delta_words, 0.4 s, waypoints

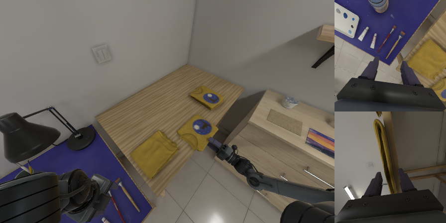R 268 663 308, -72 -1 70, -1 100 0, 46. L -207 483 20, 0 100 0, 36 0 93, 60. Base. Head -30 50. Camera 671, 0 77 64, 100 0 0

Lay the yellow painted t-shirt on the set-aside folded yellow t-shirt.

R right 25 up 2 near 24 tipaway 0 L right 0 B500500500
